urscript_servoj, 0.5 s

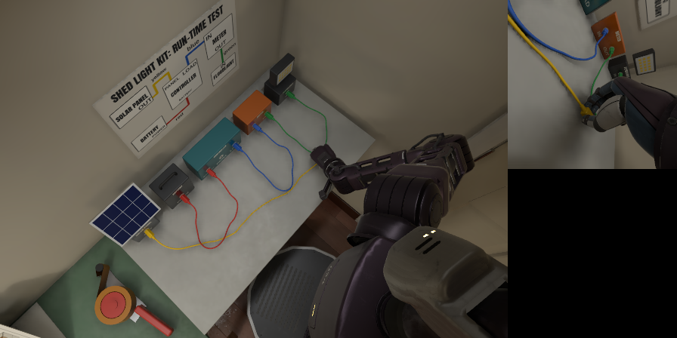R joints -39 48 -17 101 -31 -55 82, 194 -420 15, -11 -40 -91, 91 -41 7, 9, tips 12 28 104, 20 49 105, 5 49 105, -8 33 50, -18 33 45. Torso joints 879. Base. Camera 227 45 1075, 14 -30 -94, -91 -41 0
servoj([-0.6884, 0.8312, -0.2927, 1.7589, -0.5447, -0.9592, 1.4388])
rq_move(226)
set_thumb([0.012, 0.028, 0.104])
set_index([0.020, 0.049, 0.105])
set_middle([0.005, 0.049, 0.105])
set_ring([-0.008, 0.033, 0.050])
set_little([-0.018, 0.033, 0.045])
set_torso([0.879])
set_base([0.000, 0.000, 0.0000])

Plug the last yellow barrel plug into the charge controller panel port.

servoj([-0.7419, 0.9378, -0.2828, 1.9214, -0.4303, -1.0253, 1.3362])
rq_move(255)
set_thumb([0.014, 0.042, 0.099])
set_index([0.019, 0.042, 0.102])
set_middle([0.005, 0.042, 0.102])
set_ring([-0.008, 0.034, 0.048])
set_little([-0.018, 0.034, 0.043])
set_base([0.000, 0.000, 0.0001])
